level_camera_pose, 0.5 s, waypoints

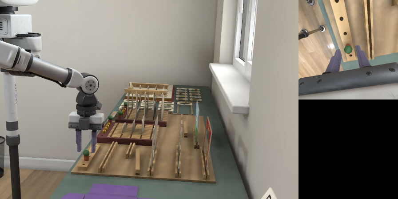R -198 459 1275, 0 100 -1, 100 0 -8, 38. Base. Camera 526, 1 22 98, 100 -3 0
R451615569500600499600500492038 B500500500

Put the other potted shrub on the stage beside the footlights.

R451620569501600499600499492000
